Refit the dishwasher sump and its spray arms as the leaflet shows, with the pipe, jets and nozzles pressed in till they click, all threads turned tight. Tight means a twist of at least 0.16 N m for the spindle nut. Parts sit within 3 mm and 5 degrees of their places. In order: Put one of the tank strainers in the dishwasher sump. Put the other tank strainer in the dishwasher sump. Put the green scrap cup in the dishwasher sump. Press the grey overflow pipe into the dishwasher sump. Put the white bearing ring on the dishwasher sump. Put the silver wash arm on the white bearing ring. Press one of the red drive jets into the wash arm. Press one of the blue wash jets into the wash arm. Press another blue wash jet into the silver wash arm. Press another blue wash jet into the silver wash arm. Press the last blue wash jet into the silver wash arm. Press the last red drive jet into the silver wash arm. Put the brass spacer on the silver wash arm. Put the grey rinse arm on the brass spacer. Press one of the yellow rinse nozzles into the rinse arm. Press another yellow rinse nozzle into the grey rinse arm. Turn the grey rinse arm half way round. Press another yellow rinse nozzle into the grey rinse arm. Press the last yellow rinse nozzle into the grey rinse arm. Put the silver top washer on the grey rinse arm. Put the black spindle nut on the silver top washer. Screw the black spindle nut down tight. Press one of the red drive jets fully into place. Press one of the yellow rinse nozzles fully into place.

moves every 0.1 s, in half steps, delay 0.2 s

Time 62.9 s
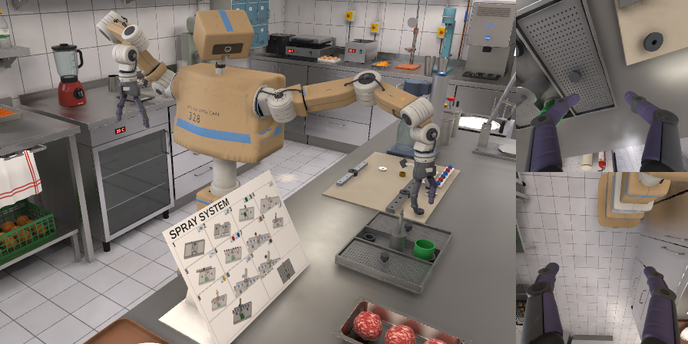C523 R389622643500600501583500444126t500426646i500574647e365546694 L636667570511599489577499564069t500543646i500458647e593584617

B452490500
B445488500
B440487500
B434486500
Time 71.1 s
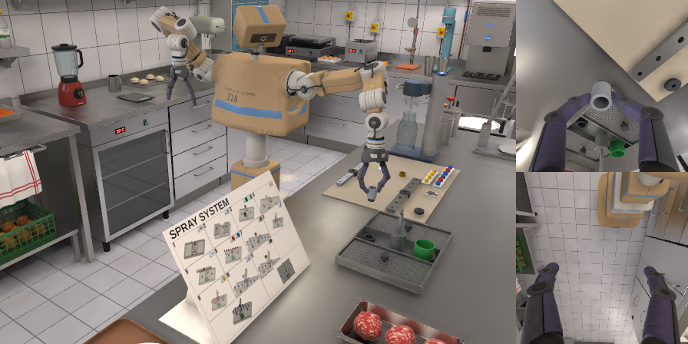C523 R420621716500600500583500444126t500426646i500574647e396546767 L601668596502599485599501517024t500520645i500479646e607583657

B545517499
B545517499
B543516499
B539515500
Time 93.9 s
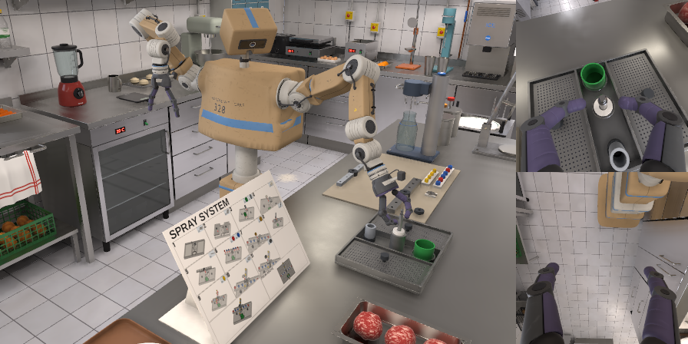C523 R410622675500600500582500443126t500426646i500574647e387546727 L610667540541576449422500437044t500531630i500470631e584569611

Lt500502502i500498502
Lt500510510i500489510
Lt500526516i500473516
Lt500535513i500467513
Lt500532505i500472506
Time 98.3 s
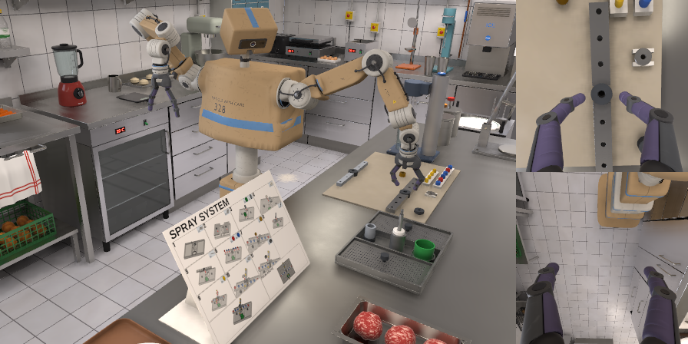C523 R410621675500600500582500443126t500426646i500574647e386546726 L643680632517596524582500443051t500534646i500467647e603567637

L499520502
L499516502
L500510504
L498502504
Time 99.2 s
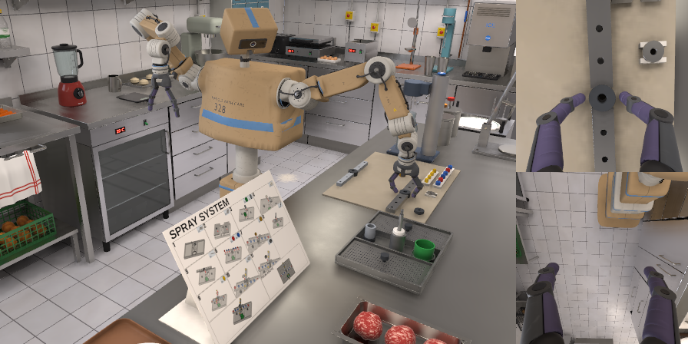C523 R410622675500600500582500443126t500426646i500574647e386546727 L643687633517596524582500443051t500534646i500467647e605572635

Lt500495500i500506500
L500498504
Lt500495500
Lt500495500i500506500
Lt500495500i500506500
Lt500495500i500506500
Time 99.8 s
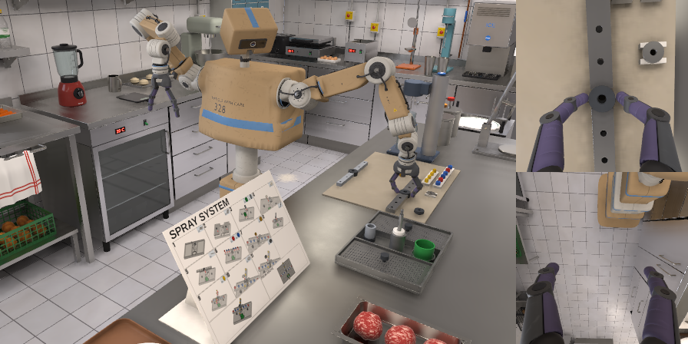C523 R410622675500600500582500443126t500426646i500574647e386546726 L643687633517596524582500443041t500529646i500472647e606572635

Lt500496499i500507498
Lt500488496i500519493
Lt500480493i500530487
L499494502t500478492i500532486
L499476497t500477492i500533486
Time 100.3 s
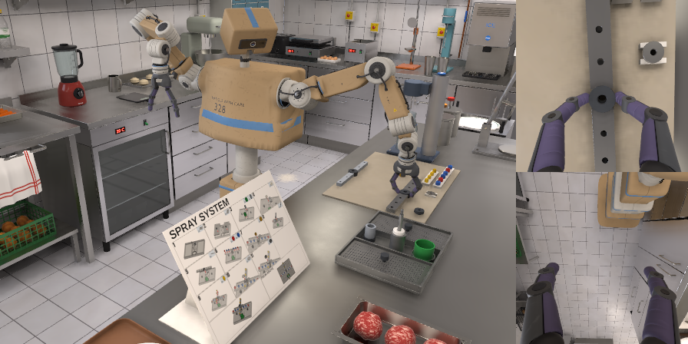C523 R410622675500600500582500443126t500426646i500574647e386546726 L643687633517596524582500443035t500526646i500475647e606572635

L499452491i500532486
L499430467t500484494i500524491
L498416438t500487496i500520493
L499410415500502500500t500485495i500524492
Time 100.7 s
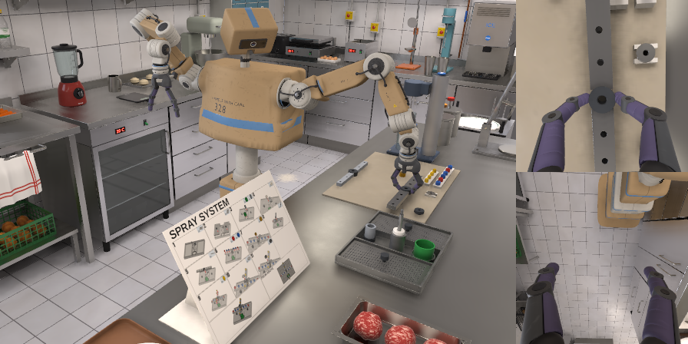C523 R410621675500600500582500443126t500426646i500574647e386546727 L643681631517595524582500443033t500525646i500476646e604569636

L499412404t500482494i500527490
L499412400t500480493i500530488
L499410400t500478492i500532486
L498416406
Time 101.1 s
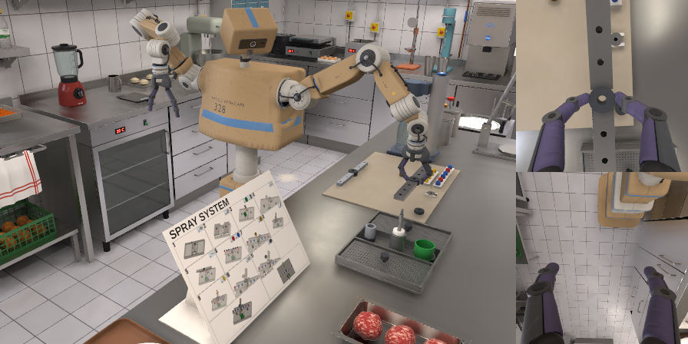C523 R410622675500600500582500443126t500426646i500574647e386546726 L643663612517595524581500442034t500526646i500476647e597563631

L497426419
L497444440498502499500
L499462461
L500480485
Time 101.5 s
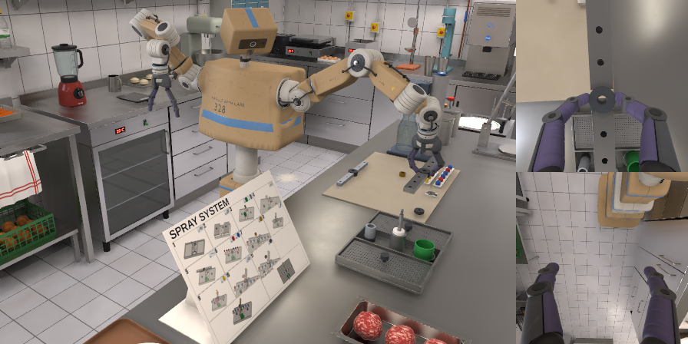C523 R410622675500600500582500443126t500426646i500574647e386546727 L642647593517595524581500442033t500525646i500476646e589564619

L501490498500500500500
hold
hold
hold
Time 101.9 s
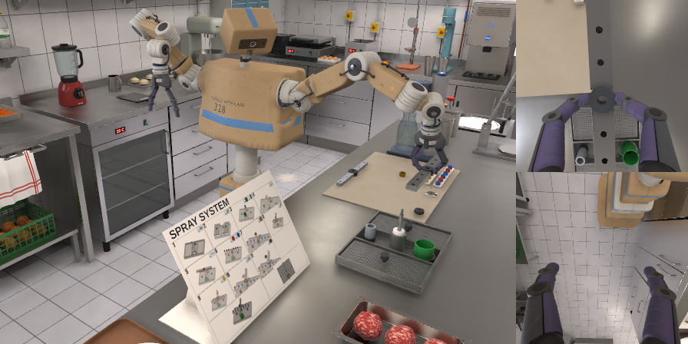C523 R410621675500600500582500443126t500426646i500574647e386546727 L642644589518595524581500441033t500525646i500476646e586565615

hold
B502500500
B507500500
B514500500
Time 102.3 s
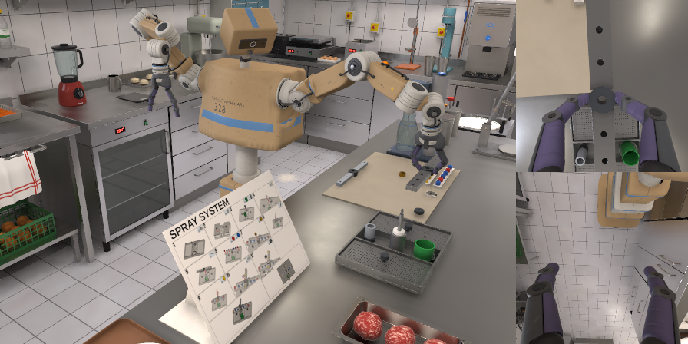C523 R410621675500600500582500443126t500426646i500574647e386546727 L642644589518595524581500441033t500525646i500476646e586565615

B522500500
B529500500
B536500501
B540500501
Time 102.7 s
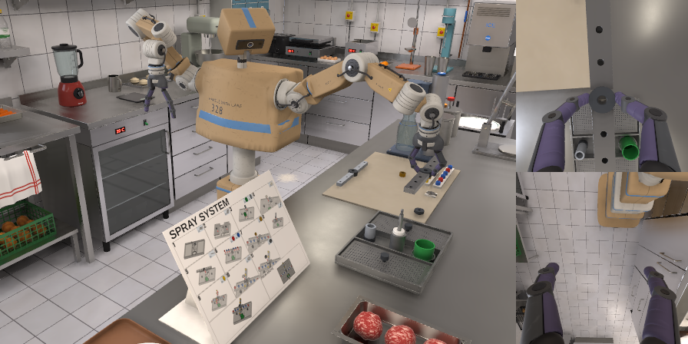C523 R406621670500600500582500443126t500426646i500574647e383546722 L638644583518596524581500441033t500525646i500476646e582565610

B543500500
B547500500
B548499500
B548499500
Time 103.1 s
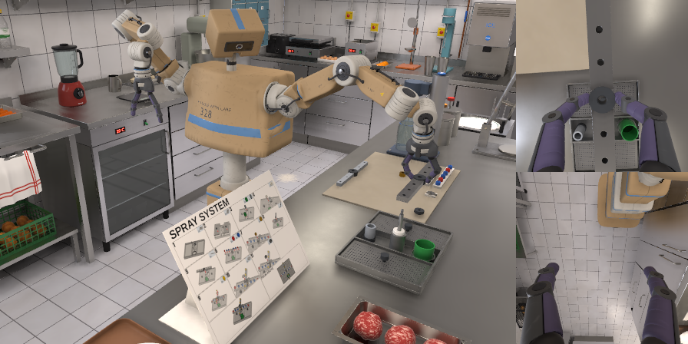C523 R396622655500600500582500443126t500426646i500574647e374546708 L628644569518595524581500441033t500525646i500476646e573565597

B546500500
B544500501
B540500501
B534500500
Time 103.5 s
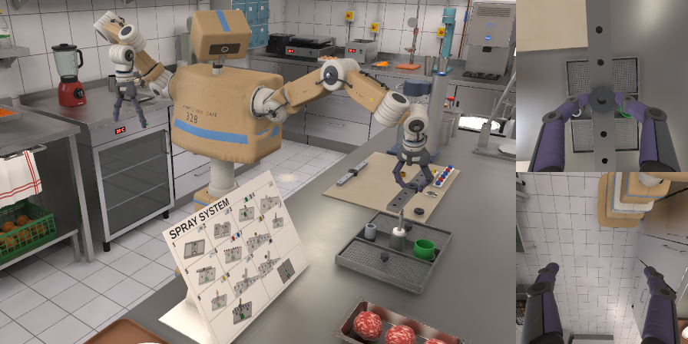C523 R384622639500600500582500443126t500426646i500574647e362546692 L617644553518595524581500441033t500525646i500476646e562565581

B528500500
B521500500
B512500500
hold
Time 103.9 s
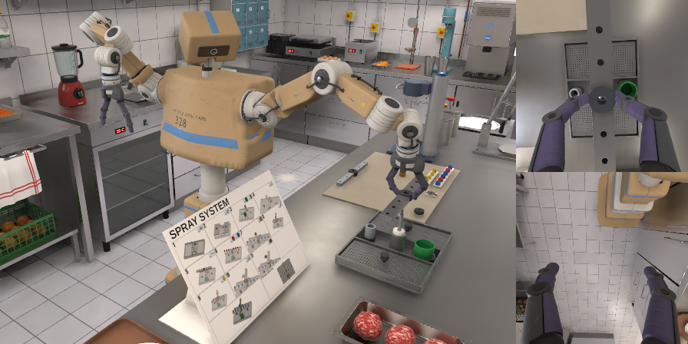C523 R377622627500600500582500443126t500426646i500574647e354546680 L609644542518595524581500441033t500525646i500476646e554565569

hold
hold
hold
hold
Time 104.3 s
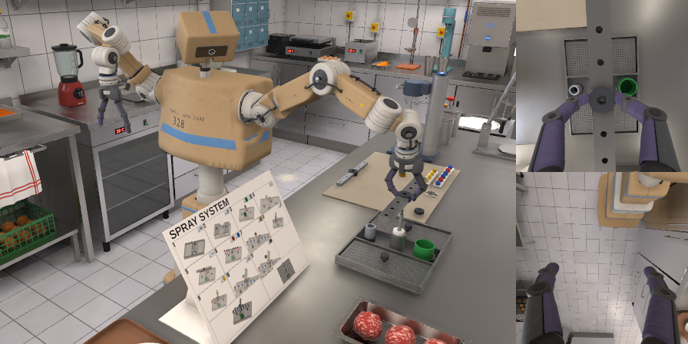C523 R376621626500600500582500443126t500426646i500574647e352546678 L609644541518596524581500441033t500525646i500476646e552565566

hold
hold
hold
L500508506499500502500
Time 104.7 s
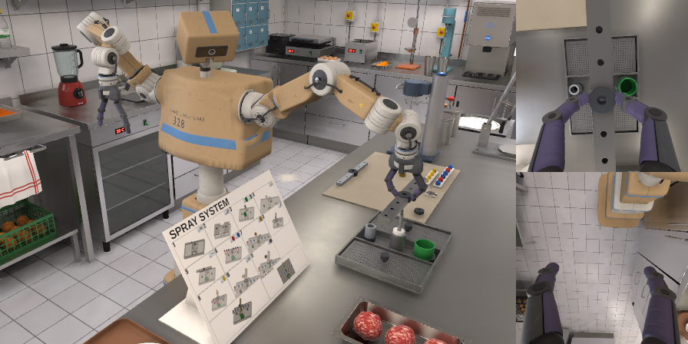C523 R376622626500600500582500443126t500426646i500574647e352546677 L608644540518595524581500441033t500525646i500476646e552565566

L501520507500500504500
L501524507
L501518507501500503500
L500510506
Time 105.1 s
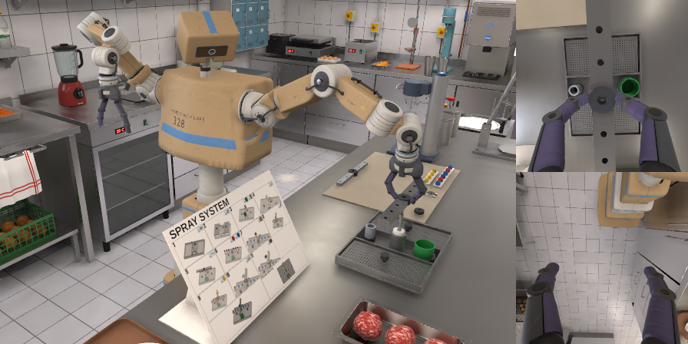C523 R376621626500600500582500443126t500426646i500574647e352546678 L609647541516596524581501441033t500525646i500476646e553567566

hold
hold
hold
hold
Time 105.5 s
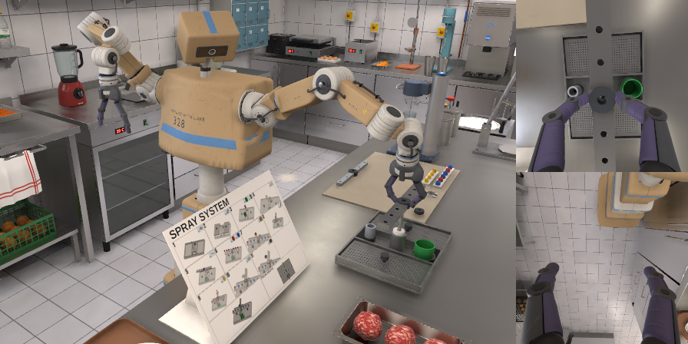C523 R376622626500600500582500443126t500426646i500574647e352546678 L609650541515596525581502441033t500525646i500476646e554569566

hold
hold
L498502504
L497506501498498499500
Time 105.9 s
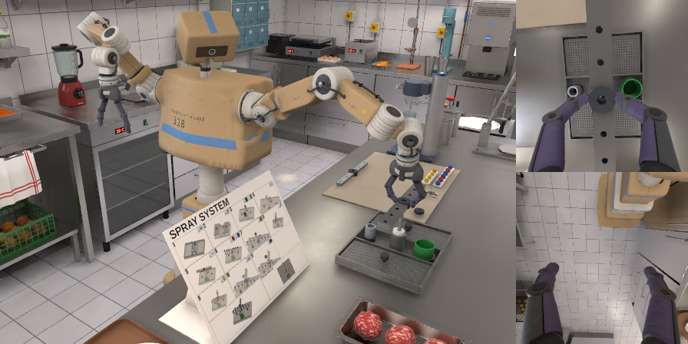C523 R376621626500600500582500443126t500426646i500574647e352546678 L609650541515596525581502441033t500525646i500476646e554568566

L497510501
L497512501
L498514504
L498514504
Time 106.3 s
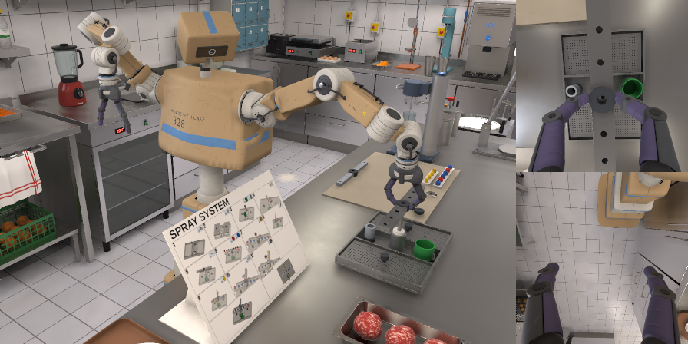C523 R376621626500600500582500443126t500426646i500574647e352546678 L609652541515596524582502442033t500525646i500476646e555569566

L498514504
L498514504
L498516504
L498522504
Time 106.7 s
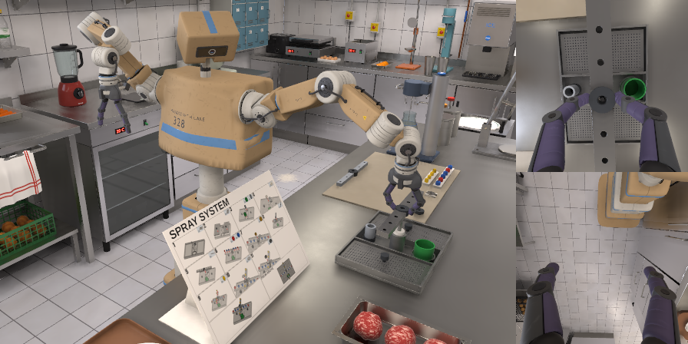C523 R376621626500600500582500443126t500426646i500574647e352546678 L609656541515596524582502442033t500525646i500476646e556571566

L498530504
L498538504
L498536504
L498530504
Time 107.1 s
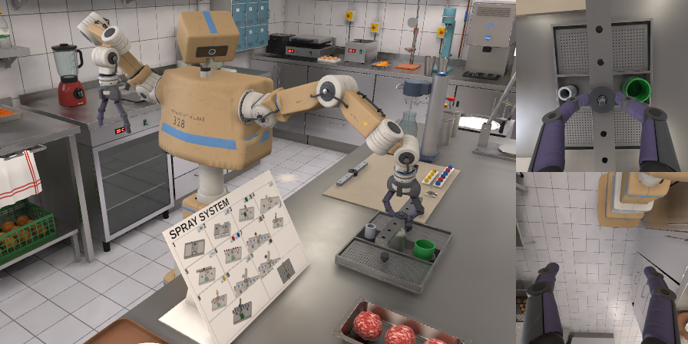C523 R376621626500600500582500443126t500426646i500574647e352546678 L609662541515596524582502442033t500525646i500476646e557574565

L498520504
L498512504
hold
hold
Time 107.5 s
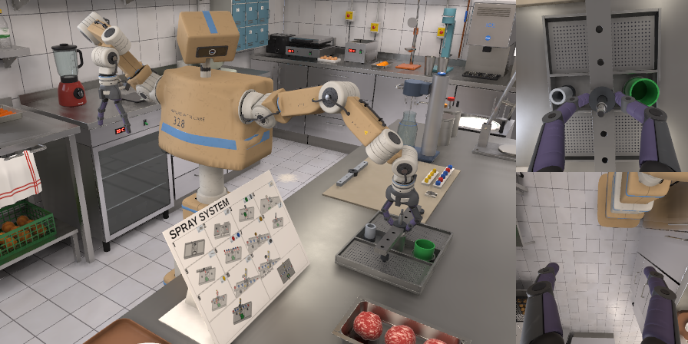C523 R376621626500600500582500443126t500426646i500574647e352546678 L609669541515596524582502442033t500525646i500476646e559578564

hold
L498498504t500483494i500524491
Lt500494498i500509498
Lt500501500i500499500
Lt500503500i500497500
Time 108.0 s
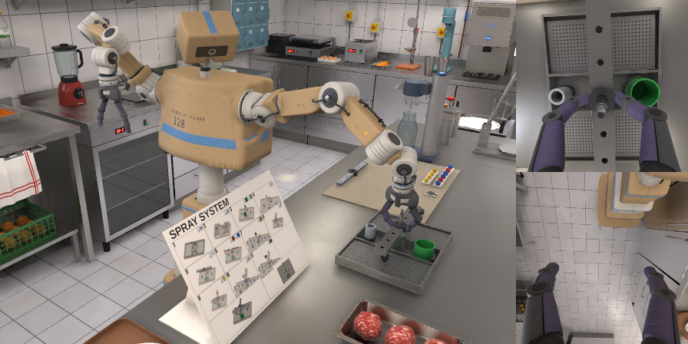C523 R376621626500600500582500443126t500426646i500574647e352546677 L609670541515596524582502442033t500525646i500476647e559579564

Lt500505500i500495500
Lt500509500i500491500
Lt500507500i500493500
Lt500503500
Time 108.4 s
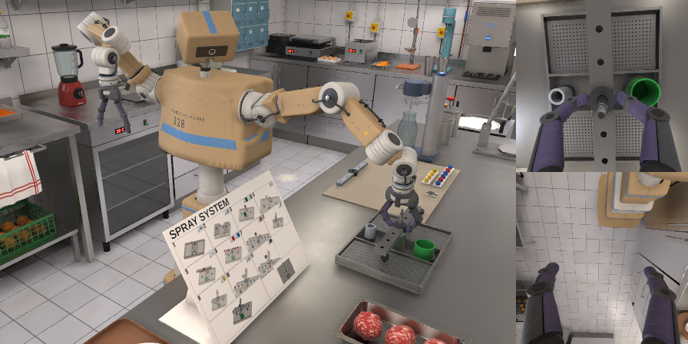C523 R376622626500600500582500443126t500426646i500574647e352546677 L609670541515596524582502442042t500530646i500472647e559579564

Li500499500
hold
L501494503
L500478504
L500462506499502502500
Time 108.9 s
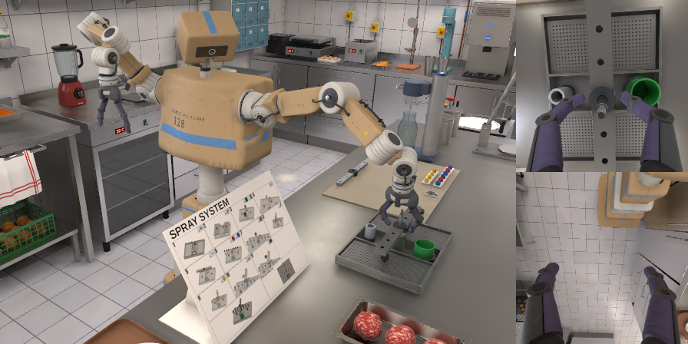C523 R376622626500600500582500443126t500426646i500574647e352546677 L609670541515596524582502442052t500535646i500466647e559579564

L506450518494512508500
L516450533488526519500
L526468550480538526500
L531488559477546529500
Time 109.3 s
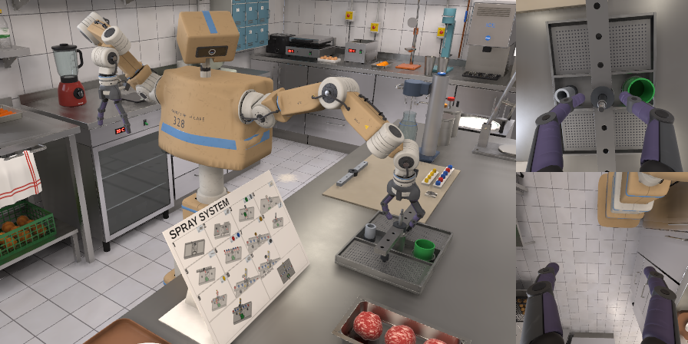C523 R376622626500600500582500443126t500426646i500574647e352546677 L609663542514597522579503439052t500535646i500466647e559574567

L530498556476546527500
L524500547476540520500
L516500535481528514500
L510498524488518508500
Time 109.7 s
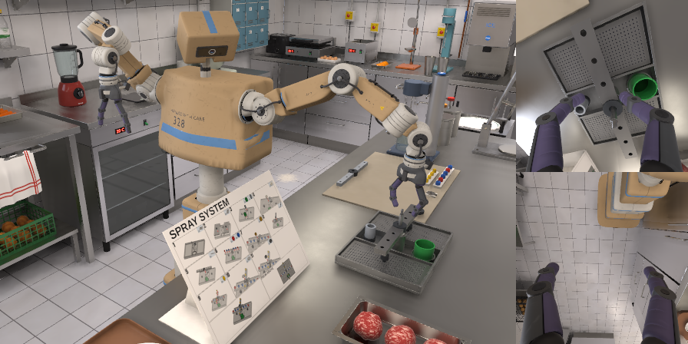C523 R376621626500600500582500443126t500426646i500574647e352546677 L615660552498600505556505417052t500535646i500466647e568569583

L505496513
hold
L501496503500500500500
hold
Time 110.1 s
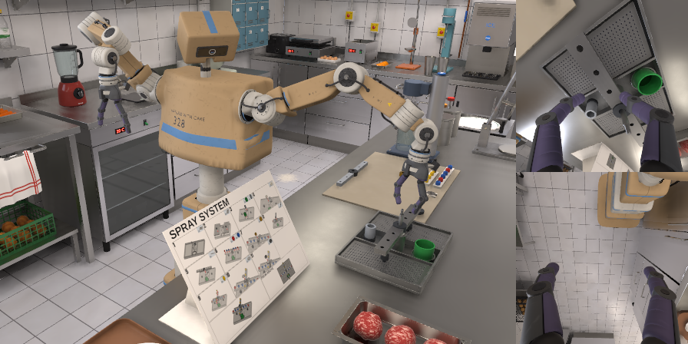C523 R376622626500600500582500443126t500426646i500574647e352546677 L617660556491599496543500409052t500535646i500466647e572570590

L498498504
hold
hold
hold
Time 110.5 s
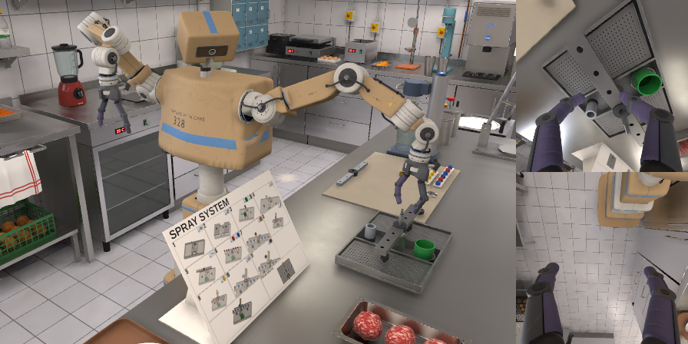C523 R376622626500600500582500443126t500426646i500574647e352546677 L618660557491599496542500409052t500535646i500466647e572571590

B496500500
B489500500
B480500500
B472500500
B464500500
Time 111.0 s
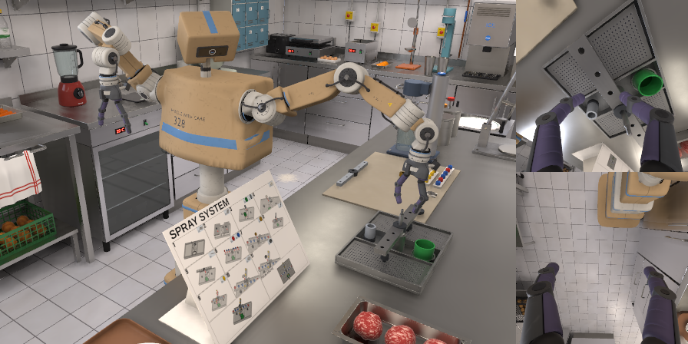C523 R377622627500600501582500443126t500426646i500574647e353546679 L618660558491600496543500409052t500535646i500466647e573570592

B456500500
B450500500
B444500500
B438500501
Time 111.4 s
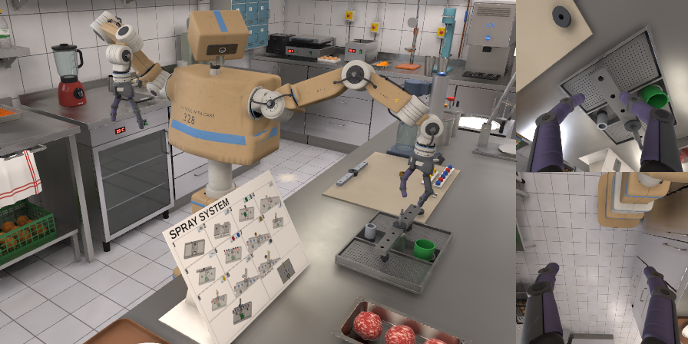C523 R385621640500600500582500443126t500426646i500574647e362546692 L627660570491599496543500410052t500535646i500466647e582570604

B434500501
B430500500
B429500500
B427501500
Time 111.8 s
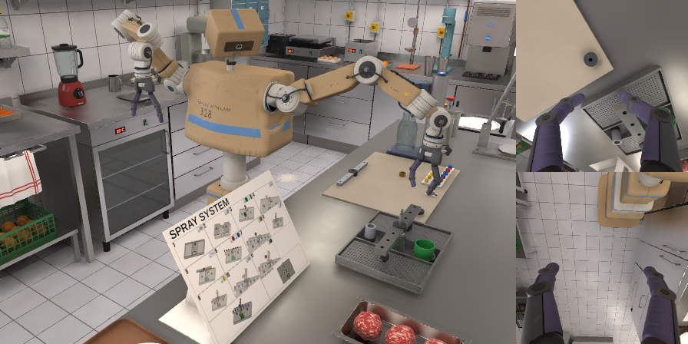C523 R400622661500600500583500444126t500426646i500574647e376546712 L642660592491599496543500410052t500535646i500466647e596570625

B428501500
B427500500
B428500501
B432500501
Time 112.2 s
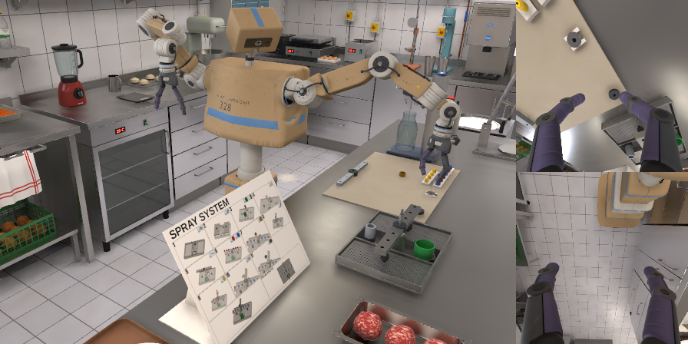C523 R417621685500600500582500443126t500426646i500574647e393546737 L659660616491599496543500410052t500535646i500466647e613570650

B437500500
B441500500
B447500500
B453500500
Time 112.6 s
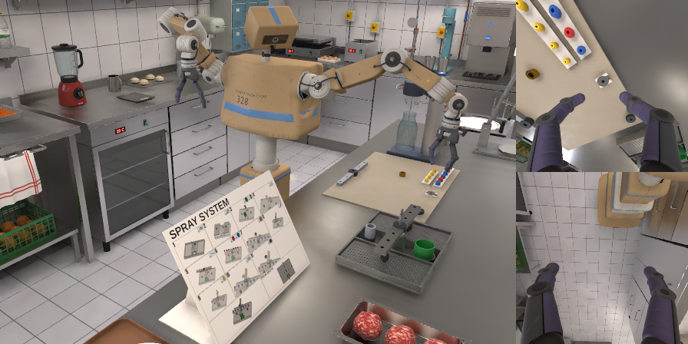C523 R434621710500600500583500444126t500426646i500574647e410546760 L676660641491599496543500410052t500535646i500466647e630570674

B459500500
B468500500
B476500500
B484500500
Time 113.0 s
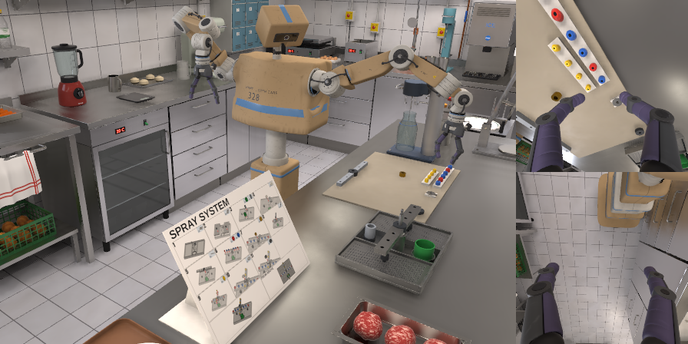C523 R445621726500600500583500444126t500426646i500574647e421546777 L687660658491599496543500410052t500535646i500466647e641570691

hold
hold
hold
L498510506500492500500t500490500i500510500
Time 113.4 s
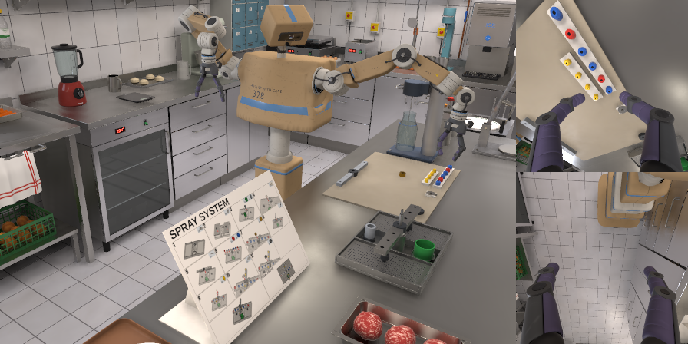C523 R450621733500600500583500444126t500426646i500574647e425546783 L691660664491599496543500410052t500535646i500466647e645570696

L502524512500482500500t500496500i500506499
L502538516500474500500t500487497i500520495
L504546517501470498500t500497500i500503500
L501540513499474497500t500489497i500515496
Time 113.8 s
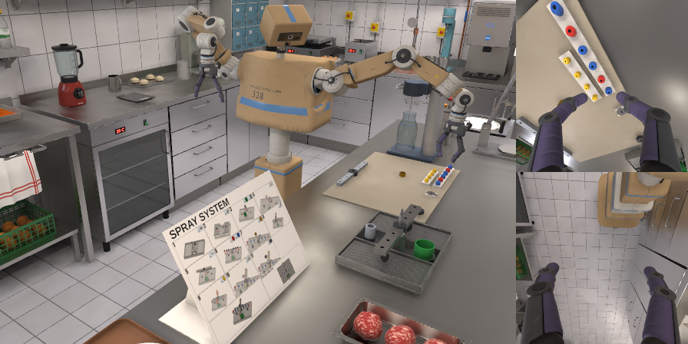C523 R449622732500600500583500444126t500426646i500574647e425546783 L691663664491599495548500412041t500529646i500472647e646572697

L500528511498482499500t500500501i500496502
L501510507500490500500t500494499i500510498
L500502504t500504502i500493502
Li500495502
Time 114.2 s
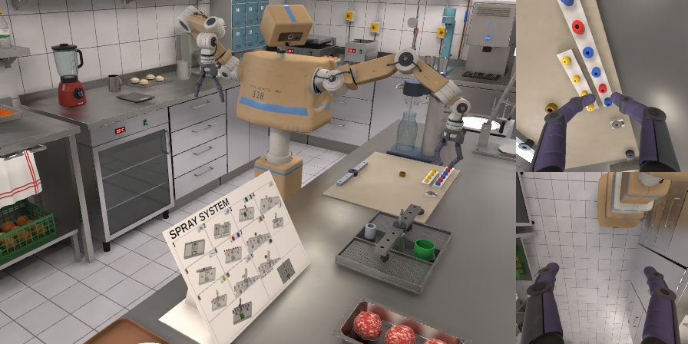C523 R449621732500600500583500444126t500426646i500574647e425546783 L691672666492599493563500422021t500520644i500483644e649576700

hold
hold
hold
Li500499500
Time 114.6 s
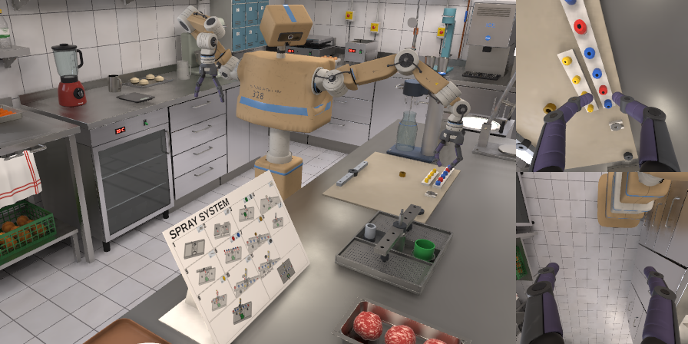C523 R449622732500600500583500444126t500426646i500574647e425546783 L692673666492600494565500424029t500524646i500478647e649576700

hold
L500496504
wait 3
L493508495
L487520490498500499500
L484530487
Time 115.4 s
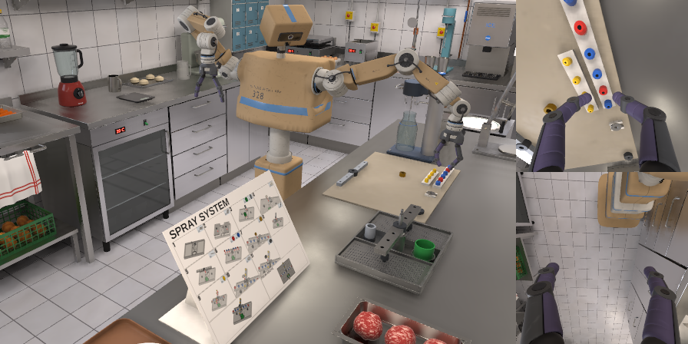C523 R449622732500600500583500444126t500426646i500574647e425546783 L692672666492600494564500424031t500524646i500476647e649576700

L485534489
L491532496
L496526500
L498520504
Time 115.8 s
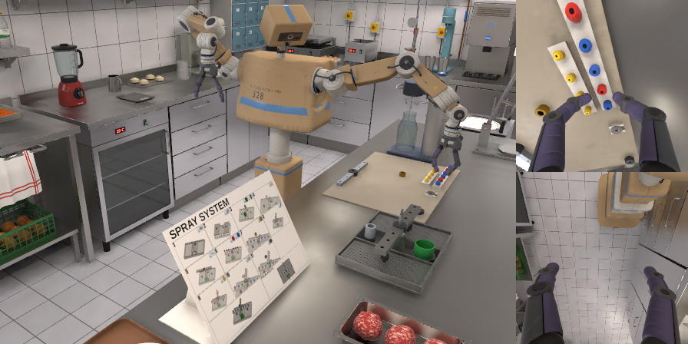C523 R449622732500600500583500444126t500426646i500574647e425546783 L689679663493600493564500423031t500524646i500476647e650579698

L498516504
L499508502
hold
hold
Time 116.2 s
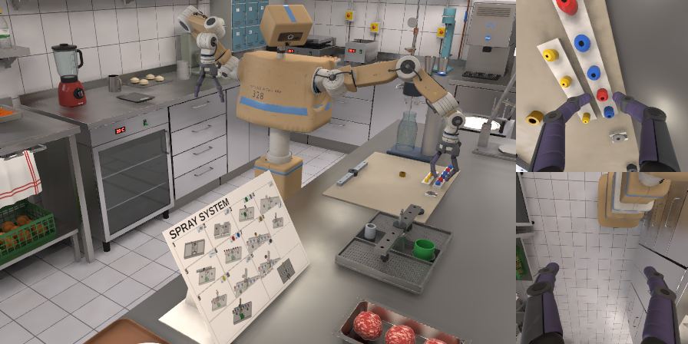C523 R449621732500600500583500444126t500426646i500574647e425546783 L689684663493600493564500424031t500524646i500476647e651583698

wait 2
Lt500495500i500506500
hold
L499498502t500495500
Lt500495500i500506500
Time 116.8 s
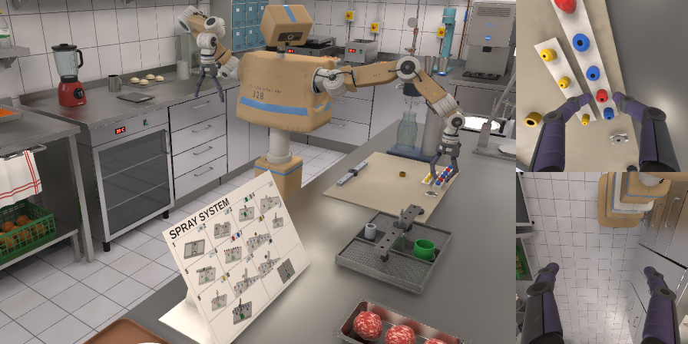C523 R449622732500600500583500444126t500426646i500574647e425546783 L689685663493600493564499424030t500523646i500477647e651583697

Lt500495500i500506500
Lt500495500i500506500
Lt500497499i500506498
Lt500489495i500518492
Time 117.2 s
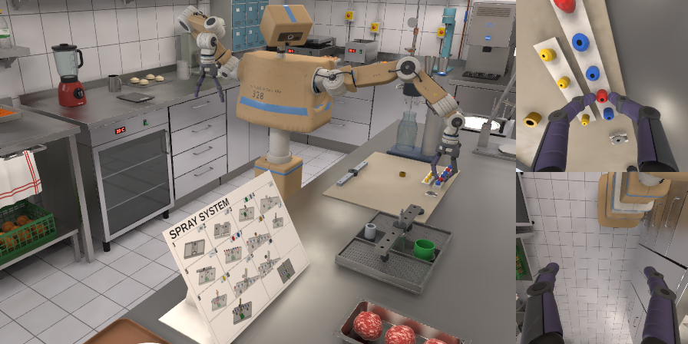C523 R449622732500600500583500444126t500426646i500574647e425546783 L689685663493600493564499424017t500517646i500484647e651583697

Lt500482491i500528485
Lt500479490i500531483
L500492504t500479490i500531483
L500488504
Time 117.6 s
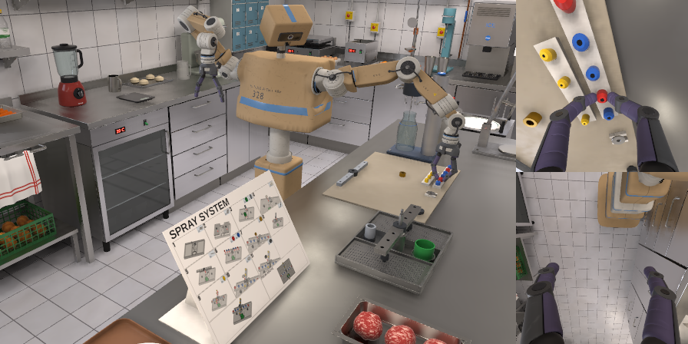C523 R449622732500600500583500444126t500426646i500574647e425546783 L689685663493600493564500424013t500515646i500486647e651583697

L498484504
L499478502
L498468499
L494458493503498499500
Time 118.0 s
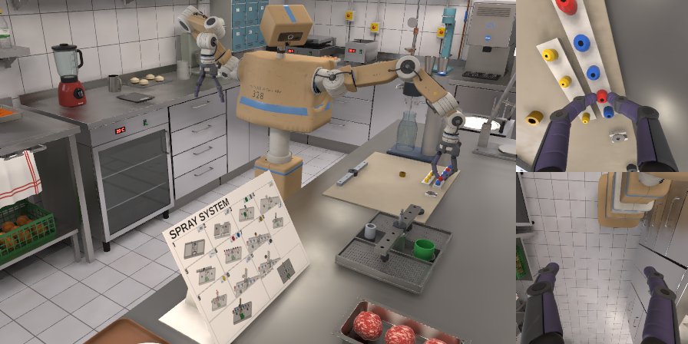C523 R449622732500600500583500444126t500426646i500574647e425546783 L689683663493600493564499424012t500515645i500486646e651582698

L483448473506492496500
L469440450509486493500
L459436428514480488500
L452436419516476487500
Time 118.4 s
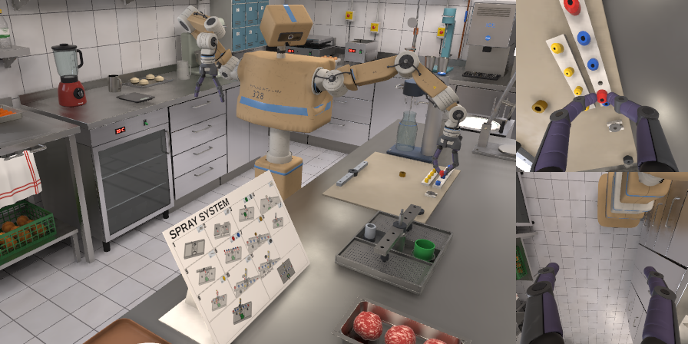C523 R449621732500600500583500444126t500426646i500574647e425546783 L687675660495600495566500425012t500515645i500486646e648577696

L453444421514478488500
L461454433511482489500
L472466453508486492500
L479476472506490496500
